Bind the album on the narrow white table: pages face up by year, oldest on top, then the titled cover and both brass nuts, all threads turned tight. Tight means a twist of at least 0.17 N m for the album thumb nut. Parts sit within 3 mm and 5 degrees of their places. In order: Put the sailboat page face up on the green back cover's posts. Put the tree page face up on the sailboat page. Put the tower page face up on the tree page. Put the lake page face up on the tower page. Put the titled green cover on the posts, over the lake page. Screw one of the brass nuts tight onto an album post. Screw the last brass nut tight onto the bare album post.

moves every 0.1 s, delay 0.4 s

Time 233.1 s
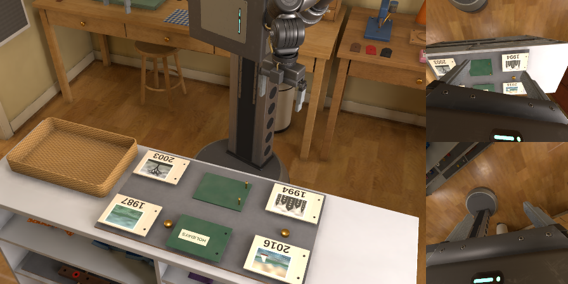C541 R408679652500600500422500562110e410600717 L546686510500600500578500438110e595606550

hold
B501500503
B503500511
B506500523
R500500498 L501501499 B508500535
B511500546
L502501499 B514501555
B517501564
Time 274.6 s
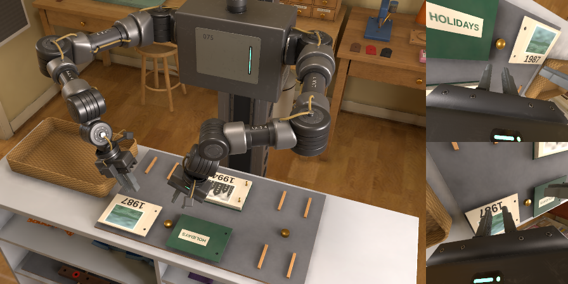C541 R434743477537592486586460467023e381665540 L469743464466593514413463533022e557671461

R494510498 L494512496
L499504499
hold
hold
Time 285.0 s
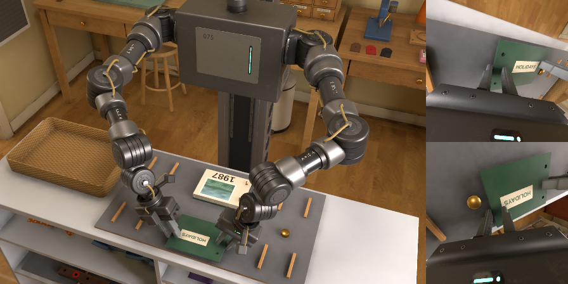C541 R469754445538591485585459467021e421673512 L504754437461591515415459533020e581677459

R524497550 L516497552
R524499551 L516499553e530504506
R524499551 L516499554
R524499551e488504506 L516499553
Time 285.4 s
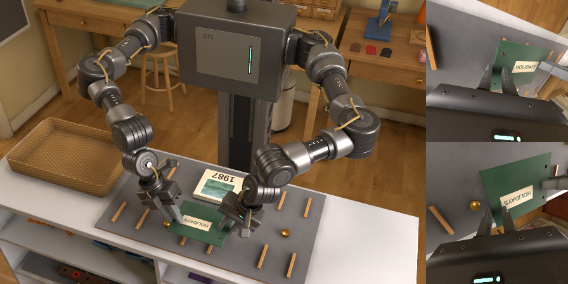C541 R472744452538591484585459467021e415666514 L506744444461591515415459533021e588673459

R521501545e493504504 L514501547
R519504538e497505502 L511504540
R515507527 L507507530
R511508518 L503508520
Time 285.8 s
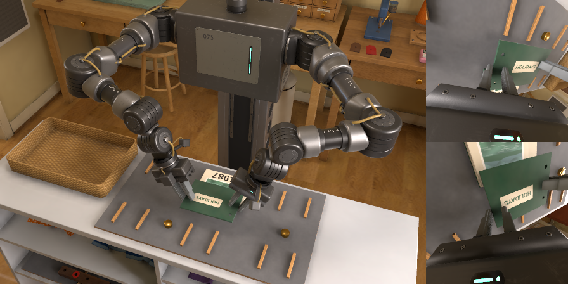C541 R480743472538591484585459467021e406668519 L514743464462591514415459533021e601674462

R507505508 L500505510
L498502505
hold
hold
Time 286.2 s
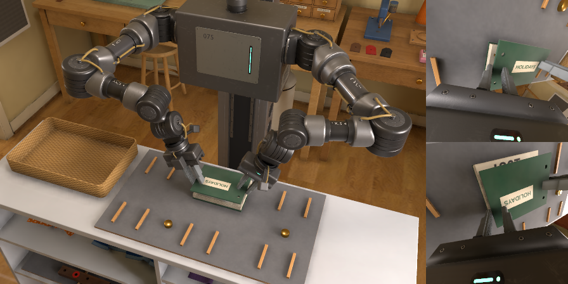C541 R486745488538591484585459467021e404669520 L520745480462591514415459533021e607677464

R504500500501501499500 L496500502502501501500
R504500501 L496501502503501502500
R504501501501501499500 L496503502
R504502500 L497504501
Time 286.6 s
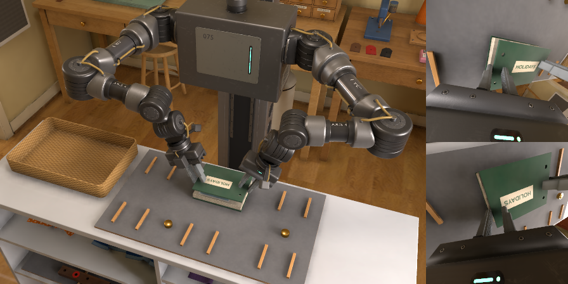C541 R487746490538591485585459467021e404671520 L521746482461591515415459533021e608678464

R504504499500500498500 L497504501
R504505499 L496504501
R503505499 L496505501
R504504499 L496504501
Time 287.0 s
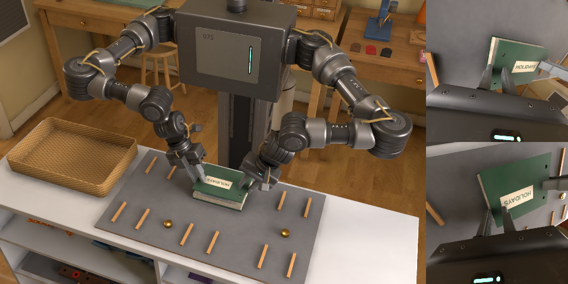C541 R487747491537592486585460465021e405670520 L521747482461591517416458533021e608679465

hold
hold
hold
R503501499 L496502502
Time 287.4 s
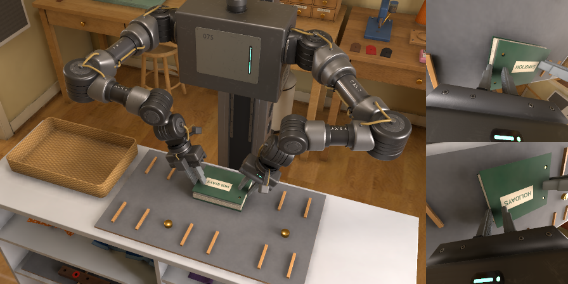C541 R487749491538592487585460465021e405672520 L521749482461591517416458533021e608680465

R503504499 L496504501
R502504500 L498504501
R500501501 L500501500
R499499501 L502500499
R497499501 L503500499
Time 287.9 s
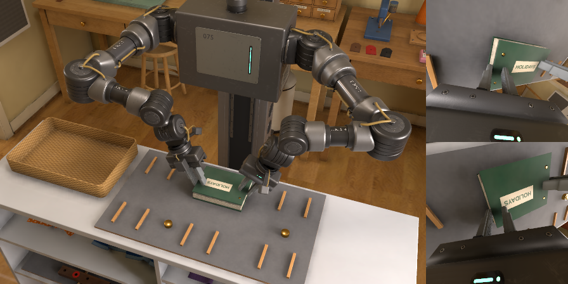C541 R487750491538592487585460465021e405673520 L521750482461591517416458533021e608681465

L503500499500500500500
hold
hold
hold
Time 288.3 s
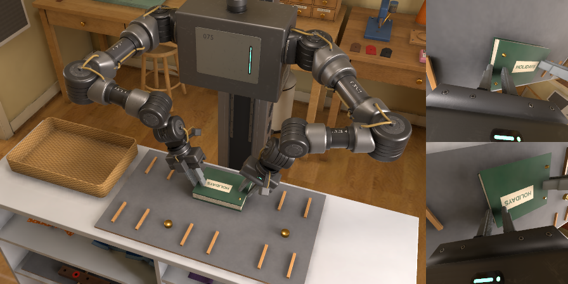C541 R487751491538591486584459465020e404674520 L521751482460590518416457533020e609682465

R499491501 L499489500501498499521
R497482504 L496480498502494497500
R489476513 L483477492504484493500
R479477524 L469482486507473488500
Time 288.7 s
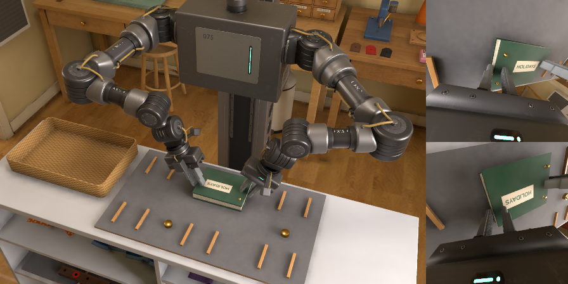C541 R486751491539591486584459465020e403674521 L522751482460590518416457533019e610682466

R472482530 L456491481508466485500e433474482
R471487531 L450501478507464484500e425472487
R477492525 L449505476506462485500e422472494
R486495517 L450506476505461486500e423475501
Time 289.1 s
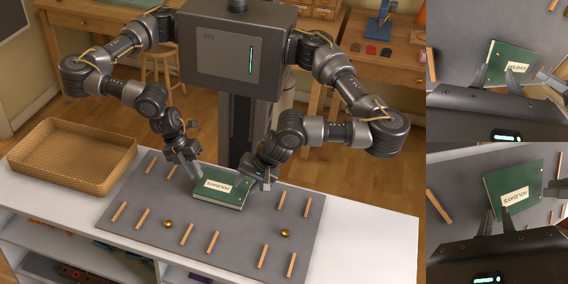C541 R484744494539591486584459465020e401670522 L518744480464592516409461517041e606677464

R494497509 L450505476502461487500e423479508
L450508476501460486500e420482516
R499499500 L449505476500461487500e419485524
L450505477498462489500e420490531
